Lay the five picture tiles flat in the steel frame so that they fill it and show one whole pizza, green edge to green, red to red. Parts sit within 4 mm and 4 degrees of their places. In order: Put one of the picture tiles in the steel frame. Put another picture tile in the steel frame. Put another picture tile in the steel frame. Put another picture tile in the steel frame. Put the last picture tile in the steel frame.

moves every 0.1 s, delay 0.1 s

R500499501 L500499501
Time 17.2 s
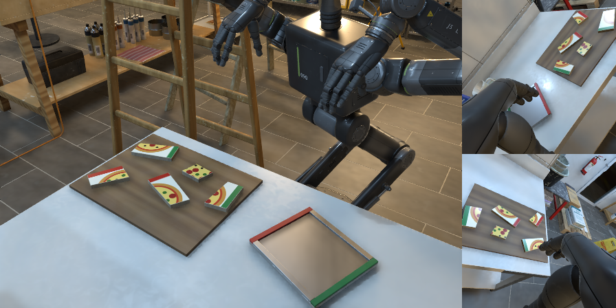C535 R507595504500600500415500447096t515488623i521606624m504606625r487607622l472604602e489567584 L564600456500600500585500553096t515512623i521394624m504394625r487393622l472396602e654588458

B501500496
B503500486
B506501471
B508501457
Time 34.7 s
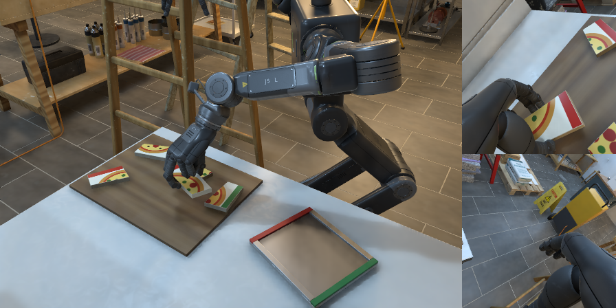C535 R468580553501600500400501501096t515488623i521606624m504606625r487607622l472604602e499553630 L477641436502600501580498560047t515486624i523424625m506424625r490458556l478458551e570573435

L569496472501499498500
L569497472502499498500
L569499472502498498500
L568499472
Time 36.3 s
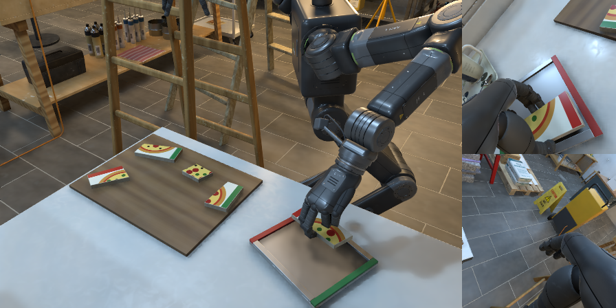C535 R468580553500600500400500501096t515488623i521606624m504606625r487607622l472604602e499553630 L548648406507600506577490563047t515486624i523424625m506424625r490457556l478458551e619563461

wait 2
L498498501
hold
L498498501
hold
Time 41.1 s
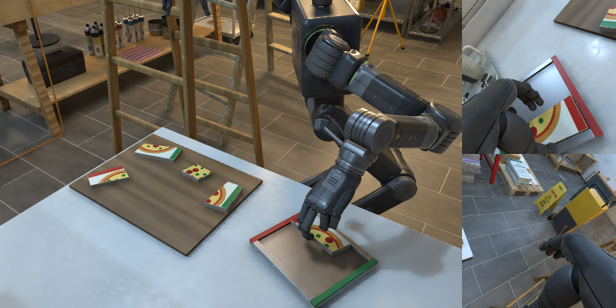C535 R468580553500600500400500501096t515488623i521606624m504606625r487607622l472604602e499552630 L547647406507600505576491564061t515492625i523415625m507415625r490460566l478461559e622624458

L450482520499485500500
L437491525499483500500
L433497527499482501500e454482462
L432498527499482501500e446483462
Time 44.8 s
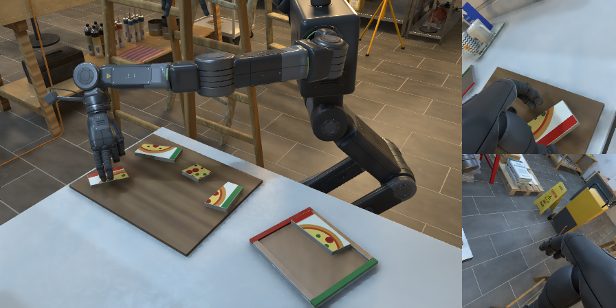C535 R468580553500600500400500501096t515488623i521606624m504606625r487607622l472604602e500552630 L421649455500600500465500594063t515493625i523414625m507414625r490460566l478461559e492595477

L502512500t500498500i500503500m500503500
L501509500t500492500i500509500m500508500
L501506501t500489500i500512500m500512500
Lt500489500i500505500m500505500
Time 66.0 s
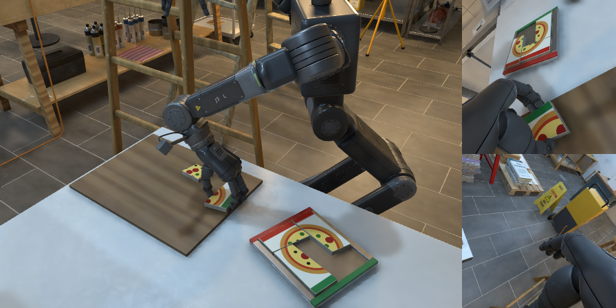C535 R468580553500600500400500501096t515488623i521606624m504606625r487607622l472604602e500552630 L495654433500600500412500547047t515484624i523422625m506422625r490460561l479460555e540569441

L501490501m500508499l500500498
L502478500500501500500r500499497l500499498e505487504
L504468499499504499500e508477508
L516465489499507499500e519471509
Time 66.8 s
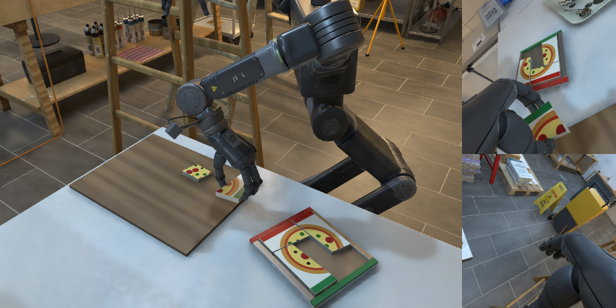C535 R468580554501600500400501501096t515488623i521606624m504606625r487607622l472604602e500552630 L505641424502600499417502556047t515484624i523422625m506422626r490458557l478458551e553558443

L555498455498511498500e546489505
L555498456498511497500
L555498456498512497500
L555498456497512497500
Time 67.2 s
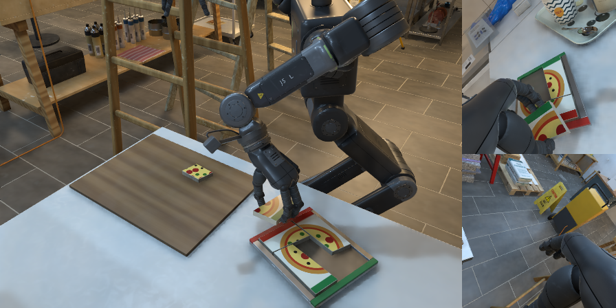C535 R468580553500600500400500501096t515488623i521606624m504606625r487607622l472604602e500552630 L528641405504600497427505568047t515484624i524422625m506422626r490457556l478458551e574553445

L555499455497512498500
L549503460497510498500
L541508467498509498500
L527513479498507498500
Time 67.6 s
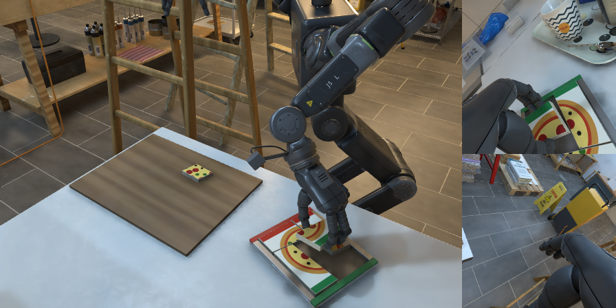C535 R468580553500600500400500501096t515488623i521606624m504606625r487607622l472604602e500552630 L548643389505600494438508578047t515484624i524422625m506422626r490457556l478458551e583550449

L514515488498505499500
L503512497
L499506500
hold
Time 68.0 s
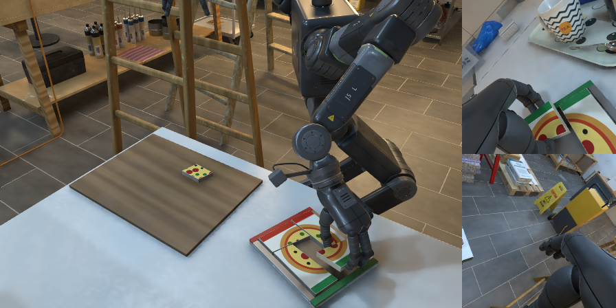C535 R468580553500600500400500501096t515488623i521606624m504606625r487607622l472604602e500552630 L553648384506600492442509581047t515484624i524422625m506422626r490457556l478458551e583552447

hold
hold
L500499501500501499500
L500501500501501497500
L499502500
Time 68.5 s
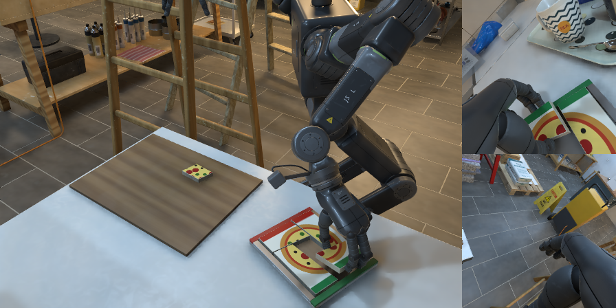C535 R468580553500600500400500501096t515488623i521606624m504606625r487607622l472604602e500552630 L553648384506599492443510582047t515484624i524422625m506422626r490457556l478458551e583552447

L499502500502500497500
L499502500501500498500
L500503501
L500503501
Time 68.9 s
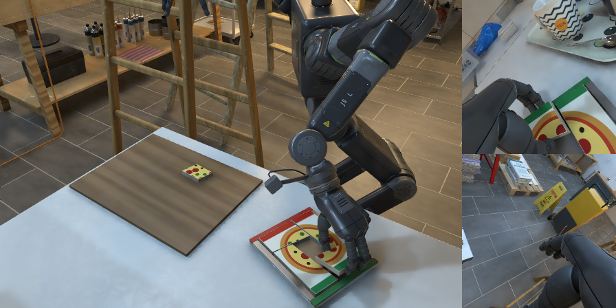C535 R468580553500600500400500501096t515488623i521606624m504606625r487607622l472604602e500552630 L553650384510599494443510582047t515484624i524422625m506422626r490457556l478458551e582553446

L501503501
L500503501
L500504501t501484498i499508499m500508498
L499504501t501493499i500504499m500504499
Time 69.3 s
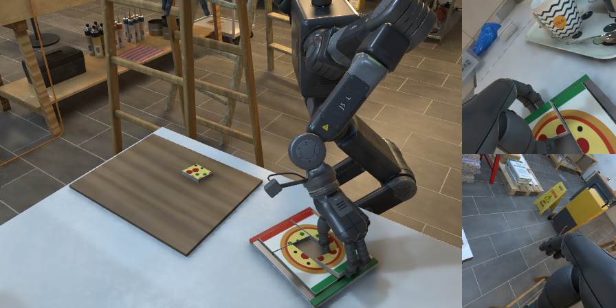C535 R468580553500600500400500501096t515488623i521606624m504606625r487607622l472604602e500552630 L553652384510599494444511582047t515484624i524422625m506422626r490457556l478458551e581555445

L500503501t500501500i500499500m500499500
hold
Lt500501500i500498500m500498500
Lt500502500i500498500m500498500
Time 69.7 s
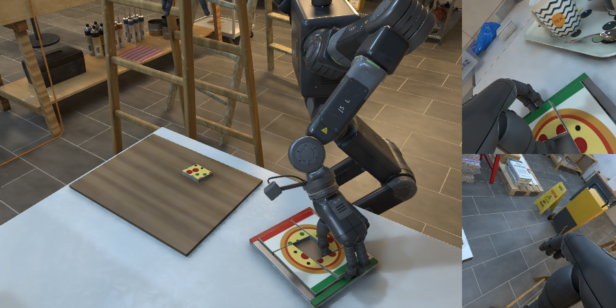C535 R468580553500600500400500501096t515488623i521606624m504606625r487607622l472604602e500552630 L553653384510599494443511582050t515485624i524420625m506420626r490457556l478458551e581555445

Lt500504500i500497500m500496500
Lt499505500i500497500m500497500
Lt499506500i500498500
hold
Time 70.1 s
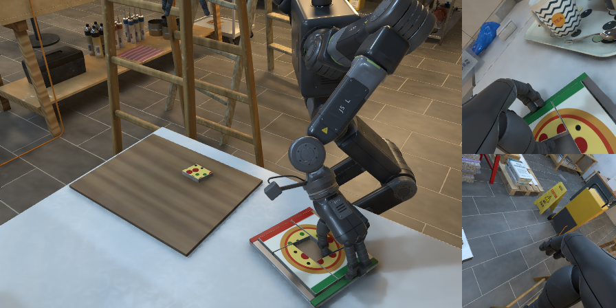C535 R468580553500600500400500501096t515488623i521606624m504606625r487607622l472604602e500552630 L553653384510599494443511582056t515488624i524417625m506417626r490457556l478458551e581555445

L499497501t500505500
L499489501t500504500
L498480503500502500500t500502500
L492471510500507500500t500498500r500501502l500501501
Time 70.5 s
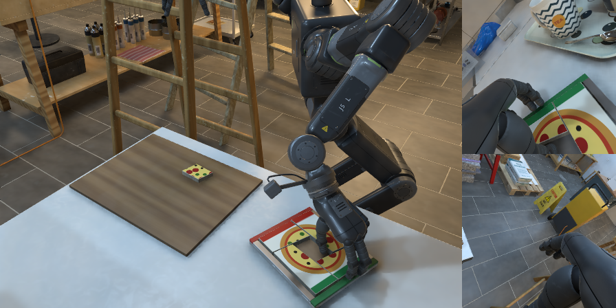C535 R468580553500600500400500501096t515488623i521606624m504606625r487607622l472604602e500552630 L553650384510599494444510582060t515492624i524417625m506417626r490457556l478458551e582553446

L483470520500512501500r500502506l501502505
L469477533501518501500r500502504l500502504
L458488543501521502500r500502506l501502506
L451495549502523501500t500499500r500501505
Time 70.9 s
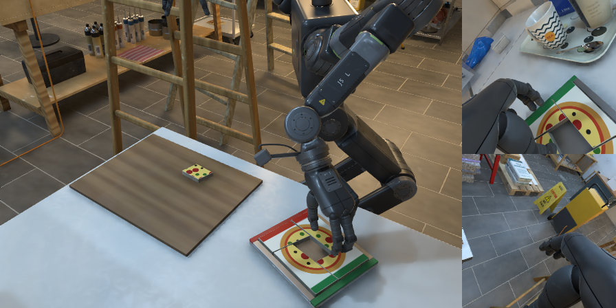C535 R468580554500600500400500501096t515488623i521606624m504606625r487607622l472604602e500552630 L543641395507599493462509592058t515490624i524417625m506417626r490459561l478461555e585547452

L450498549502522502500l501500504
L451499549502522501500r500500502l500500502
L451499550502522502500r500500501
L451499550502523501500
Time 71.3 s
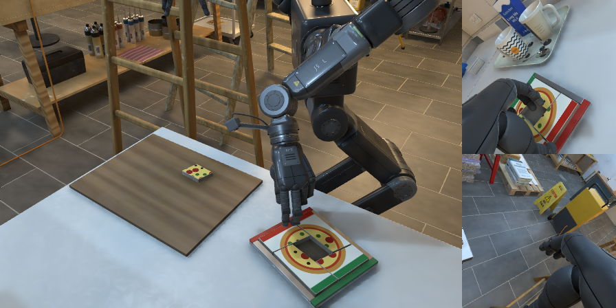C535 R468580553500600500400500501096t515488623i521606624m504606625r487607622l472604602e500552630 L524641413504600493490507599058t515490624i524417625m506417626r490460565l479461559e582547451

L451499551502523501500e483507491
L451500550503523501500e479509489
L451500550503523501500
L451499549503522501500
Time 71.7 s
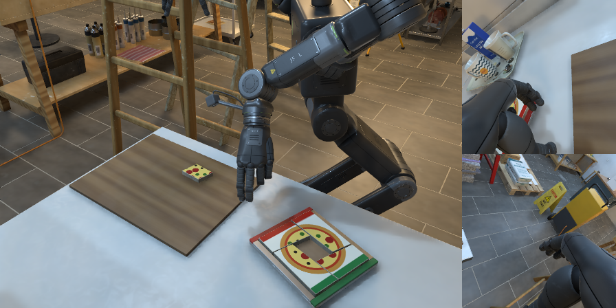C535 R468580553500600500400500501096t515488623i521606624m504606625r487607622l472604602e500552630 L505641432502600495520504598058t515489624i524417625m506417626r490460566l479461559e575550447

L451500550502522501500
L451501550502522501500e464520486
L454503547502522500500e462518490
L460507541503519500500e464516494
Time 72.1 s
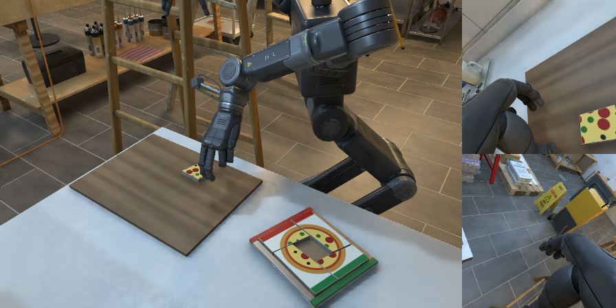C535 R468580553500600500400500501096t515488623i521606624m504606625r487607622l472604602e500552630 L489642448500600497544502590058t515489624i524417625m506417626r490460566l479461559e565556442

L470512531502516500500e470514496
L482516518502512501500
L492516508501508501500
L499510501
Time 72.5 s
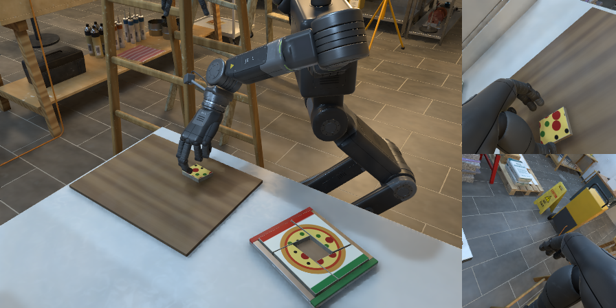C535 R468580553500600500400500501096t515488623i521606624m504606625r487607622l472604602e500552630 L478648459501600500562500579058t515489624i524417625m506417626r490460566l479461559e553563440

hold
L501499501
hold
hold
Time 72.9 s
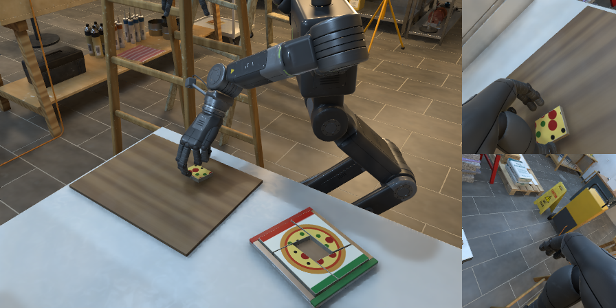C535 R468580553500600500400500501096t515488623i521606624m504606625r487607622l472604602e500552630 L478649459500600500562500578058t515489624i524417625m506417626r490460566l479461559e552563440

L501502500
L501505500
L501509501
L500511501t500498500i500501500m500501500
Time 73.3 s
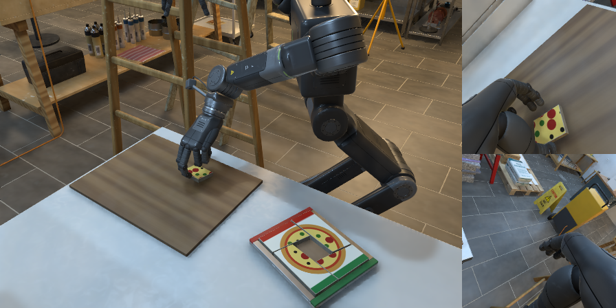C535 R468580553500600500400500501096t515488623i521606624m504606625r487607622l472604602e500552630 L479651459500600500562500578058t515489624i524417625m506417626r490460566l479461559e552564439

L500510501t500493500i500507500m500507500
L500507501t500488500i500512500m500512500
L500503501t500497500i500505500m500505500
L501501501t500496500m500501499
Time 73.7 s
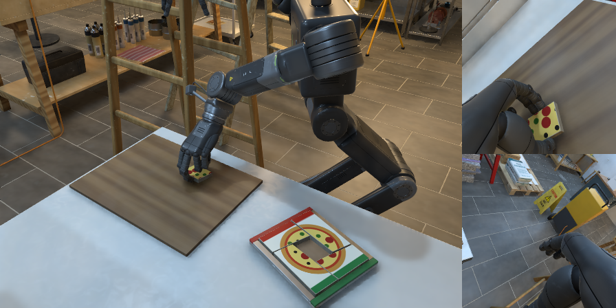C535 R468580553500600500400500501096t515488623i521606624m504606625r487607622l472604602e500552630 L478654459500600500562500578043t515483624i524425626m506425626r490460566l479461559e550566439

Lt501490498i499502499m500502498r500500497l501499498
Lt501484497i499506499m500506498
Lr500500497l501500497
Lt501485497i499510498m500510498r500500497l500500498
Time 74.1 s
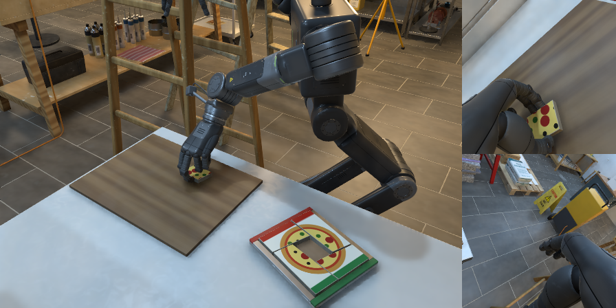C535 R468580553500600500400500501096t515488623i521606624m504606625r487607622l472604602e500552630 L479654459500600500562500578041t515480624i524424625m506424625r490460563l479460557e550567439

Ll500500498
Li499509499r500500497l500500498
Lt501484497r500500497l500499498
hold
Lm499508498r500499498l500499498
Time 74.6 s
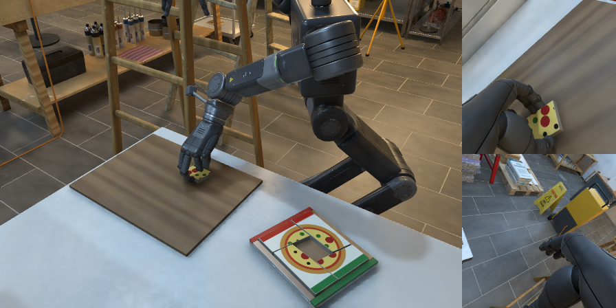C535 R468580553500600500400500501096t515488623i521606624m504606625r487607622l472604602e500552630 L478654459500600500562500578040t515480624i523425625m506425625r490460558l479459553e550567439

L501499501
hold
Lm500508498r500499498l500499498
hold
L501497501
L501492501r499498499
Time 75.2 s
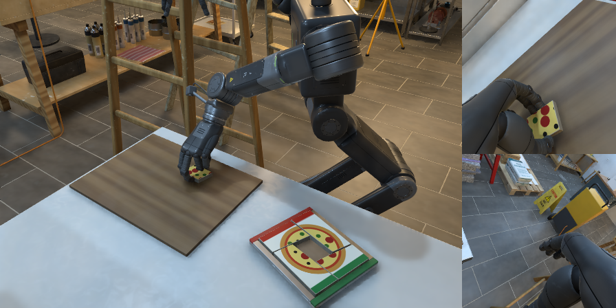C535 R468580553500600500400500501096t515488623i521606624m504606625r487607622l472604602e500552630 L479654459500600500562500578040t515480624i523425625m506425625r490459556l478458551e550567439

L502483500500501500500
L504472499e517485504
L509467493500502500500e526478507
L522472480500503500500e541474510
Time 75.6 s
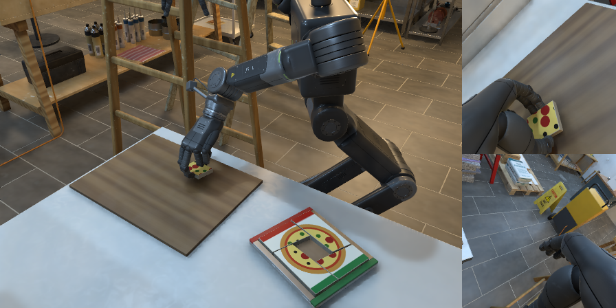C535 R468580553501600500400501501096t515488623i521606624m504606625r487607622l472604602e500552630 L479648458500600500563500578040t515480624i523425625m506425625r490457555l478458551e556562440

L534482466500503500500e554474512
L545490456500503500500e560475518
L549494451500503500500e558475523
L552497450500503500500e553477527
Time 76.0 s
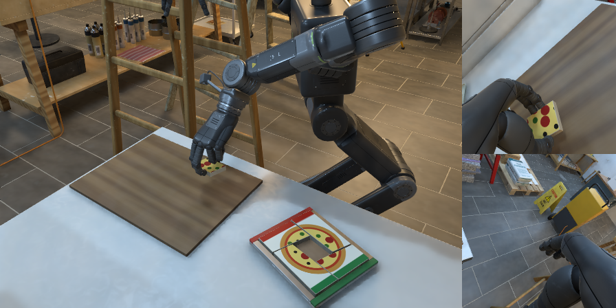C535 R468580553501600500400501501096t515488623i521606624m504606625r487607622l472604602e500552630 L490642447500600500566500575040t515480624i523425625m506425625r490457555l478458551e571554444

L552498449499503500500e544480528
L552499449499504499500e538487524
L551498449499504499500e536496518
L550499451500504499500t500484497e525496515
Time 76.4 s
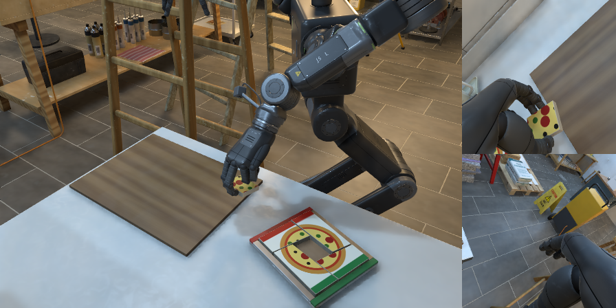C535 R468580553500600500400500501096t515488623i521606624m504606625r487607622l472604602e500552630 L511641426500600500570500572040t515480624i523425625m506425625r490457555l478458551e593547455

L548499452500503500500e520499512
L547499453499503500500e530516504
L545499453499503500500e545538497
L542505458500504499500e545548493
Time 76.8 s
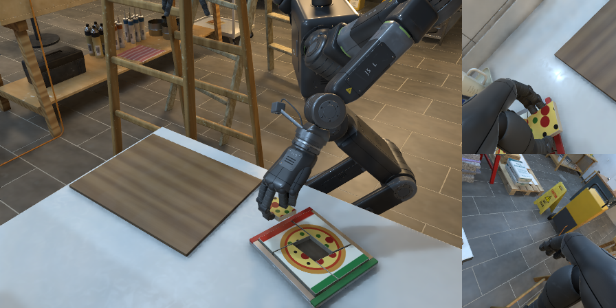C535 R468580553500600500400500501096t515488623i521606624m504606625r487607622l472604602e500552630 L527641409500600500572500569040t514480624i523425625m506425625r490457555l478458551e600548458

L536510465500504499500
L524515477
L512517489499502499500
L503514498
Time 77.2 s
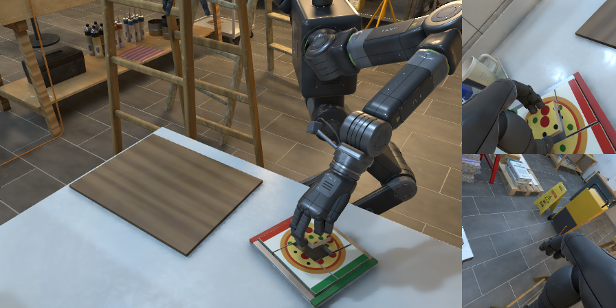C535 R469580553500600500400500501096t515488623i521606624m504606625r487607622l472604602e500552630 L542645395500600500575500567040t514480624i523425625m506425625r490457555l478458551e614564456

L500507500
hold
hold
hold
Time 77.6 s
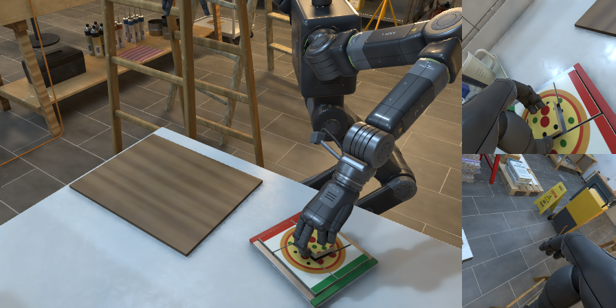C535 R468580553500600500400500501096t515488623i521606624m504606625r487607622l472604602e500552630 L543649394500600500575500566040t514480624i523425625m506425625r490457555l478458551e614566455

hold
hold
L498499502
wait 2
L499498501
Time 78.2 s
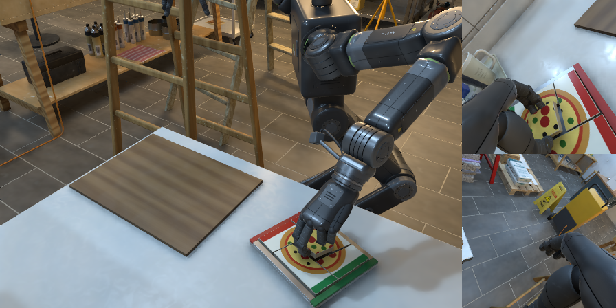C535 R468580553500600500400500501096t515488623i521606624m504606625r487607622l472604602e500552630 L542649394500600500575500566040t514480624i523425625m506425625r490457555l478458551e614566455

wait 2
L499500501
L499503501
L499504501
L500503501
L500502502t501491498i500504499m500504499
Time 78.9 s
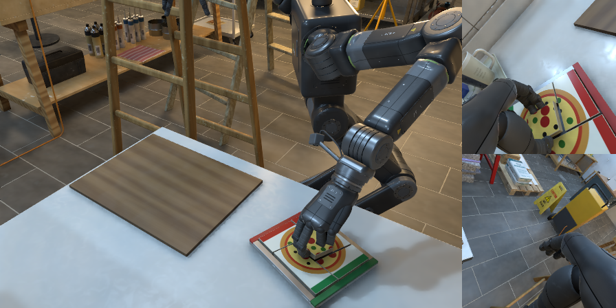C535 R468580553500600500400500501096t515488623i521606624m504606625r487607622l472604602e500552630 L542650394500600500575500566040t514480624i523425625m506425625r490457555l478458551e613566454

L499501502t500499500i500501500m500501500
L499501502t500501500i500499500m500499500
Lt500501500i500498500m500498500
L499501501501500500500t500501500i500497500m500497500
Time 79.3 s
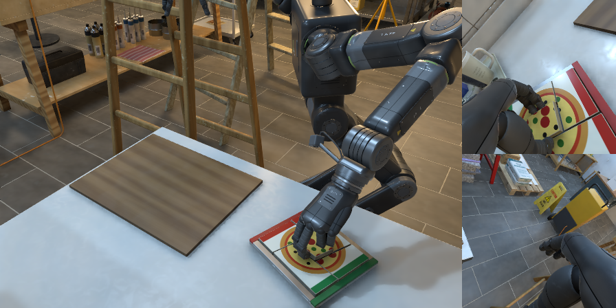C535 R468580553500600500400500501096t515488623i521606624m504606625r487607622l472604602e500552630 L542651394500600500575500566043t514482624i523425625m506424625r490457555l478458551e613566454

Lt500502500i500496500m500497500
Lt500503500i500496500m500497500
Li500496500m500497500
Lt500503500m500497500
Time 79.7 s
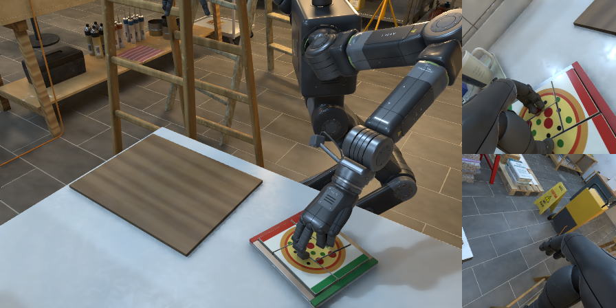C535 R468580553500600500400500501096t515488623i521606624m504606625r487607622l472604602e500552630 L542651394500600500575500566046t514484624i523422625m506422625r490457555l478458551e614567454

L499499501
L499492501i500498501
L499482501t501503500i500495501m500496501r500501501l500500501
L499468501t501508500i500492500m500492500r500502504l500502504
L500456502t501512500i500489499m500488500l500501503
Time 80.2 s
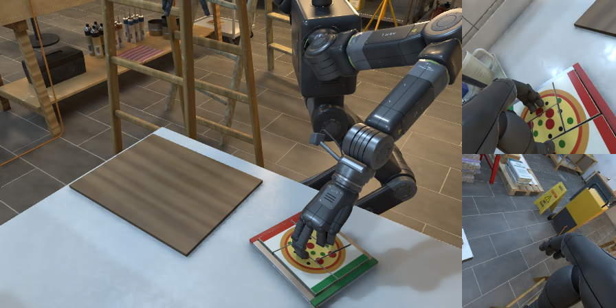C535 R468580553500600500400500501096t515488623i521606624m504606625r487607622l472604602e500552630 L542648394500600500575500566053t514487624i523418626m506419625r490457556l478458551e614566455

L500444504m500492500r500501506l501502505
L501438507i500496500l501500503
L502449517500501500500l500500503e518504515
L504469528r500500502l500500502e530538509
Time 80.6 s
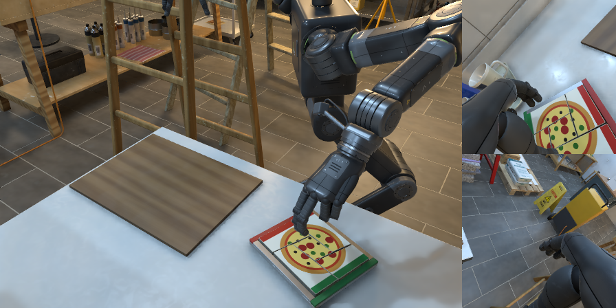C535 R468580553500600500400500501096t515488623i521606624m504606625r487607622l472604602e500552630 L543627395500600500575500566076t515498624i523407625m506408625r490459562l478460557e619562462

L505483535r500500502e535566503
L507489537r500500502l501500501e529578500
L508493540r500500502l501500501e519580499
L507497539e510571499
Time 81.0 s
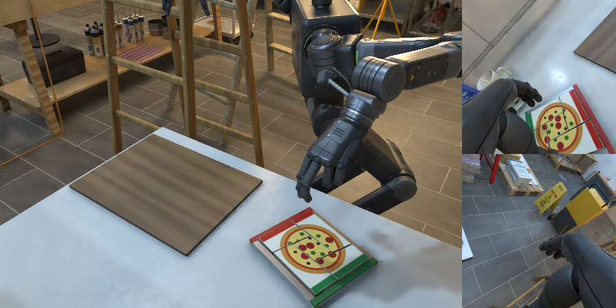C535 R468580553500600500400500501096t515488623i521606624m504606625r487607622l472604602e500552630 L545620408500600500576500565076t515499624i523408625m506408625r490459565l478460558e631588463

L505499533r500501501e503555499
L502499521l500501501e499534498
L500500511
hold
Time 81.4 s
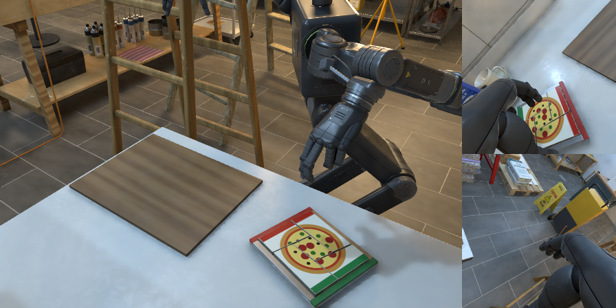C535 R468580553500600500400500501096t515488623i521606624m504606625r487607622l472604602e500552630 L548620418499600500575501566076t515499624i523408625m506408625r490460566l479461559e631603463

hold
L499499501500500500500
hold
hold
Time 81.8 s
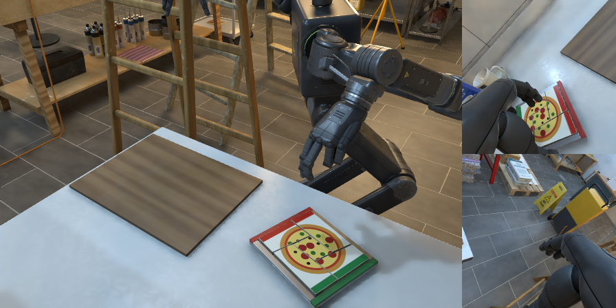C535 R468580553500600500400500501096t515488623i521606624m504606625r487607622l472604602e500552630 L548620419500600500576500565076t515499624i523408625m506408625r490460566l478461560e631604463

hold
hold
hold
hold
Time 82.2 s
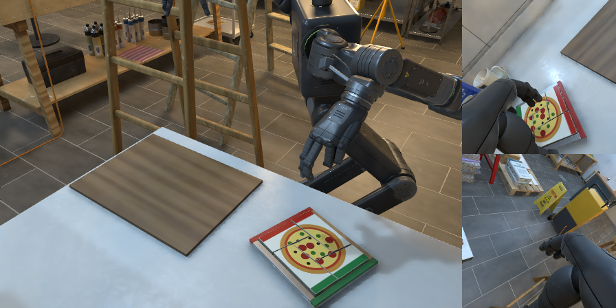C535 R468580553500600500400500501096t515488623i521606624m504606625r487607622l472604602e500552630 L548620419500600500576500566076t515499624i523408625m506408625r490460566l478461560e631604463

done
